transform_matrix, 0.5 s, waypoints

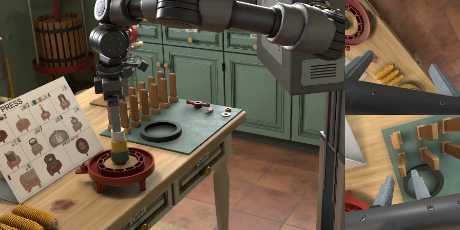R 570 -460 165, 0 0 -100, -62 -78 0, 34. L 594 152 331, 0 0 -100, 0 100 0, 110. Base. Camera 573 1552 916, -8 -92 -39, -99 12 -6
right matrix: 0.782 -0.624 -0.004 0.570 -0.624 -0.782 0.004 -0.460 -0.005 -0.001 -1.000 0.165; gripper: 0.034
left matrix: -1.000 0.000 0.000 0.594 0.000 1.000 0.000 0.152 0.000 0.000 -1.000 0.331; gripper: 0.110
base: 0.000 0.000 0.000

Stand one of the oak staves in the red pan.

right matrix: 0.782 -0.623 -0.002 0.571 -0.623 -0.782 0.002 -0.460 -0.003 0.000 -1.000 0.139
base: 0.001 0.000 -0.001
